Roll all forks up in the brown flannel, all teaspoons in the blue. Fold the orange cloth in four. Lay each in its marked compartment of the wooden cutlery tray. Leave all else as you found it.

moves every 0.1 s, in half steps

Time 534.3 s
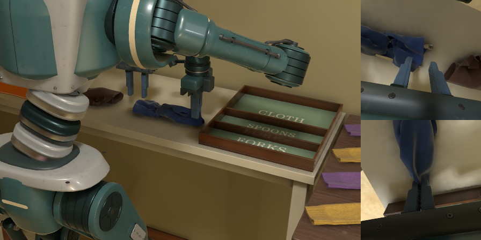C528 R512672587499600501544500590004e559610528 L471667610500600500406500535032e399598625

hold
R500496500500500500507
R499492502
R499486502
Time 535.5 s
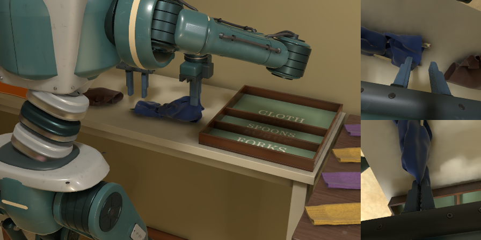C528 R512663590499600500544500590004e560606531 L471667610500600500406500535032e399598625

R500482515
R499482517
R499482517
R499484517
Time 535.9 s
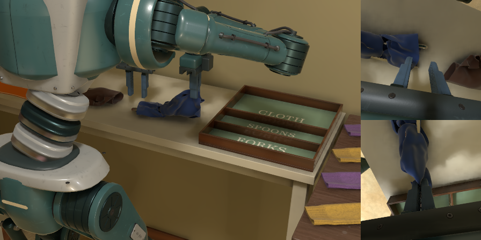C528 R512659593499600500544500590004e559605534 L471667610500600500406500535032e399598625

R500488515
R500492511
R500494506
R501496503
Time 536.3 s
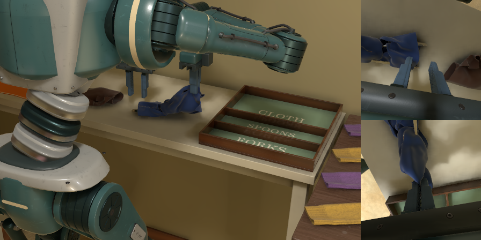C528 R511657596499600500544500590004e559605536 L471667610500600500406500535032e399598625

hold
hold
hold
hold
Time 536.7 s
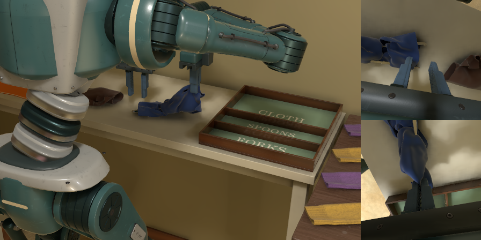C528 R512656596499600500544500590004e559605536 L471667610500600500406500535032e399598625

hold
hold
hold
hold
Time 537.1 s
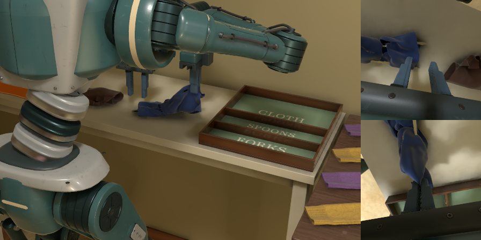C528 R512657596499600500544500590004e559605536 L471667610500600500406500535032e399598625

hold
hold
hold
hold
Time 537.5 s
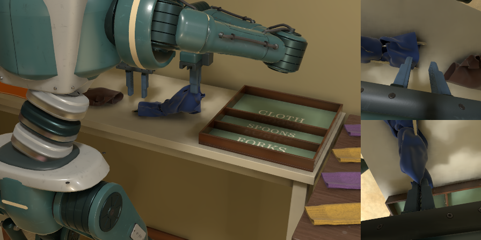C528 R512657596499600500544500590004e559605536 L471667610500600500406500535032e399598625

hold
hold
hold
hold
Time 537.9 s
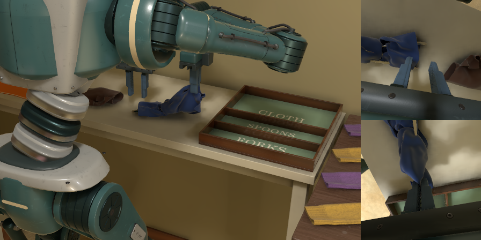C528 R512657596499600500544500590004e559605536 L471667610500600500406500535032e399598625

hold
hold
hold
hold
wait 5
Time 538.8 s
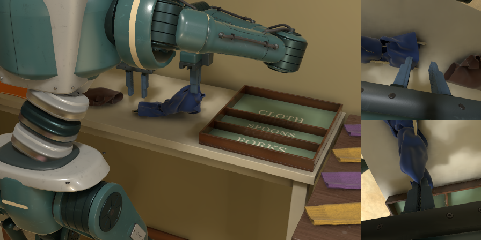C528 R512657596499600500544500590004e559605536 L471667610500600500406500535032e399598625

hold
hold
hold
hold
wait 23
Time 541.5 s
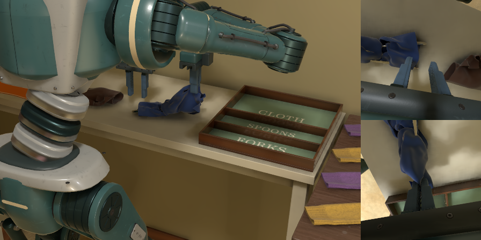C528 R512657596499600500544500590004e559605536 L471667610500600500406500535032e399598625

hold
hold
hold
hold
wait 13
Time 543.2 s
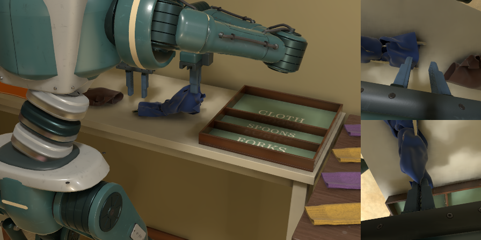C528 R512657596499600500544500590004e559605536 L471667610500600500406500535032e399598625

hold
hold
hold
hold
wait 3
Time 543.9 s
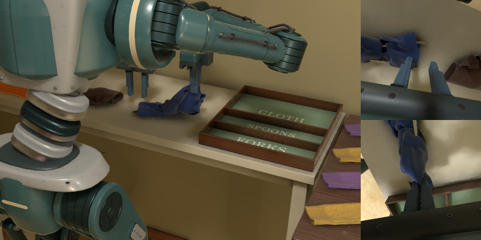C528 R512657596499600500544500590004e559605536 L471667610500600500406500535032e399598625

hold
hold
hold
hold
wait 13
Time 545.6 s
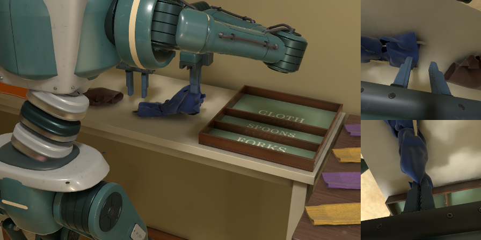C528 R512657596499600500544500590004e559605536 L471667610500600500406500535032e399598625

hold
hold
hold
hold
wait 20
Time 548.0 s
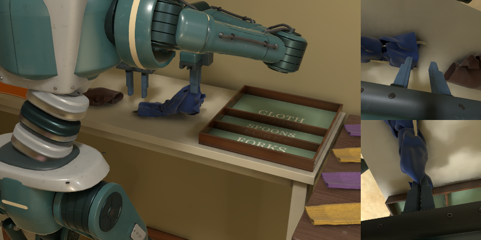C528 R512657596499600500544500590004e559605536 L471667610500600500406500535032e399598625

hold
hold
hold
hold
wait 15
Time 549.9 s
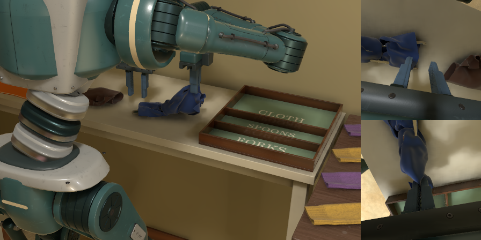C528 R512657596499600500544500590004e559605536 L471667610500600500406500535032e399598625

hold
hold
hold
hold
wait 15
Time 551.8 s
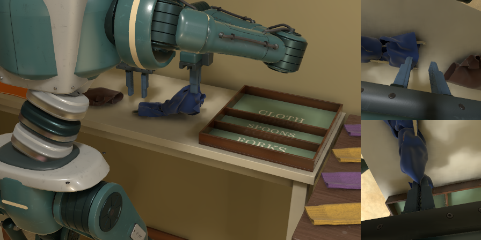C528 R512657596499600500544500590004e559605536 L471667610500600500406500535032e399598625

hold
hold
hold
hold
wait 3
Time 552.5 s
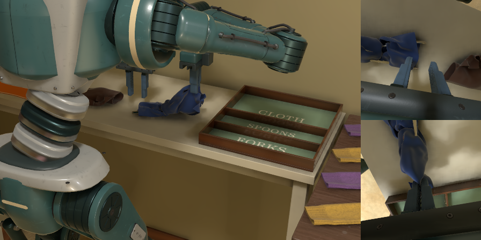C528 R512657596499600500544500590004e559605536 L471667610500600500406500535032e399598625

hold
hold
hold
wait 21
L500500500500496500500
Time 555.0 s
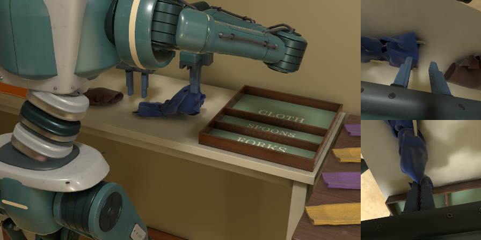C528 R512657596499600500544500590004e559605536 L471667610500600500406500535032e399598625

L500500500500492500500
L502500501498488499500
L502500501498484499500
L503500499498480499503
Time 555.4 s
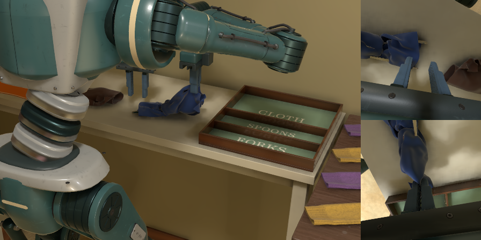C528 R512657596499600500544500590004e559605536 L472667610500600499404500527032e399599625

L503500499498478499500
L502502501498476499500
L502502501498472499500
L503500499498470499500e500498500
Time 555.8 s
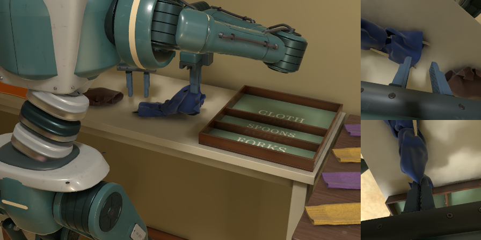C528 R512657596499600500544500590004e559605536 L472667610501600497400501508035e398600625

L503500499498468499500
L503500499498468499500
L503502499498466499500
L504500502498464499500
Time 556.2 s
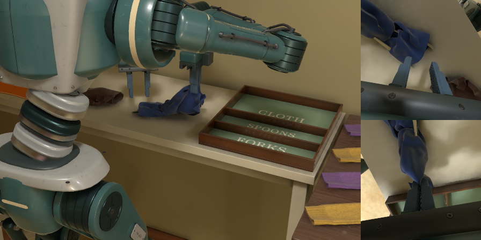C528 R512657596499600500544500590004e559604536 L473667610503600496401502483035e398600625

L504500502498464499500
L503500499498464499503
L503502499498464499500
L503502499496466498500
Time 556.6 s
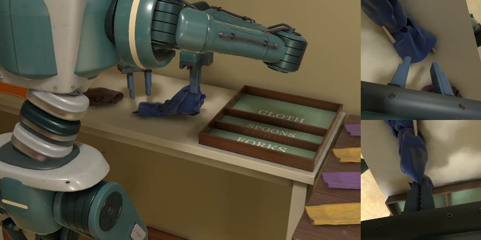C528 R512657596499600500544500590004e559604536 L474667610505600496410502456038e397602624

L502500501496466498500
L502500501498466499500
L503500499498468499500
L503500499498470499500
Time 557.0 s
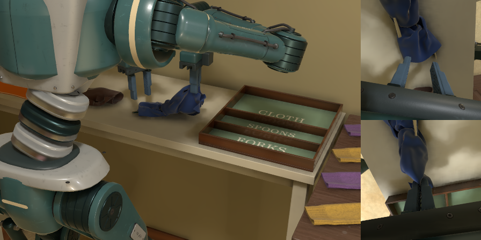C528 R512657596499600500544500590004e559604536 L474667610507600495424502435038e396604624

L503500499498472499500
L503502499498474499500e502498501
L503502499498478499500
L502500501498480499500
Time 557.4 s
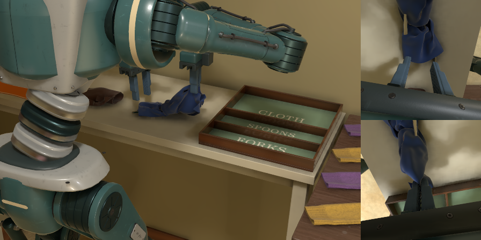C528 R512657596499600500544500590004e559605536 L475667610508600495439501421038e396604624

L502500501498484499500
L503500499500488500503
L503500499500490500500
L500500500500494500500
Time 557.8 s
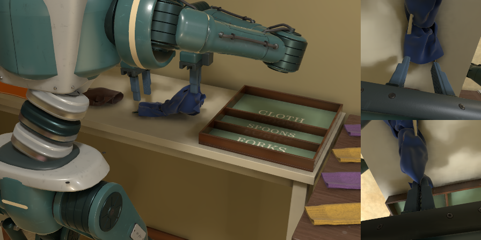C528 R512657596499600500544500590004e559605536 L475667610509599495447501415041e396605624

hold
L500500500
hold
hold
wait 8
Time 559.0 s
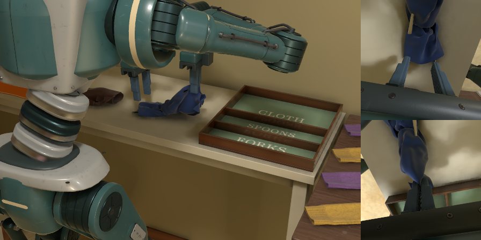C528 R512657596499600500544500590004e559605536 L475667610509599495448501414041e396605624

L500504500502496505497
L501508498504494510495
L503512499505494513500
L502516501506494511500
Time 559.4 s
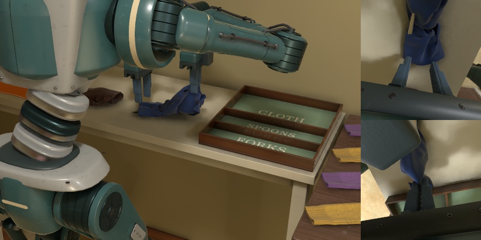C528 R512657596499600500544500590004e559605536 L475669609503600498451500413036e400605623

L500518500504496506500
L501518498501498503500
L500518500
L500518500
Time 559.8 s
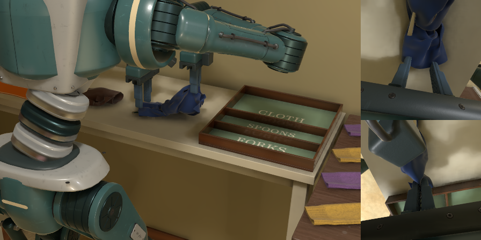C528 R512657596499600500544500590004e559605536 L475673610500600500453500412036e402607622

L500516500
L500510500
L498508499
hold
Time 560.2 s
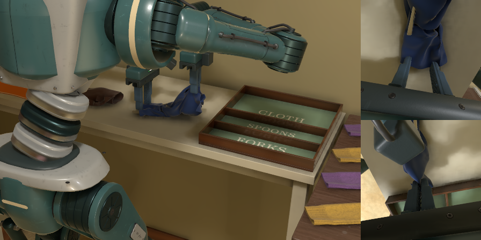C528 R512657596499600500544500590004e559605536 L476675610500600500453500412036e402608622

hold
hold
hold
hold
